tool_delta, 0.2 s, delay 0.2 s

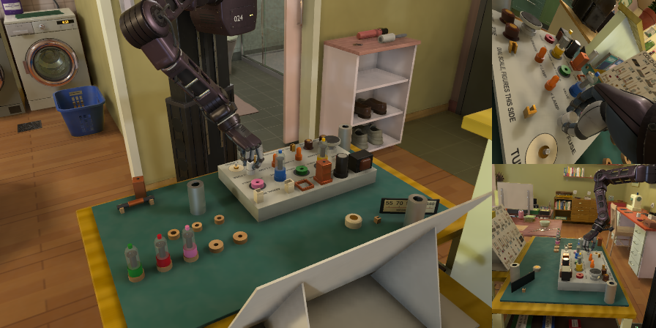R -7 555 996, 0 100 0, 87 0 -49, 18, tips 13 23 105, 20 53 106, 5 54 105, -8 35 49, -18 35 44. Base. Camera 640, -2 49 87, 100 4 0

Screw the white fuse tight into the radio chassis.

R499501500499500418508t500496500i500506500m501505500r500501499l500501499 B500500500
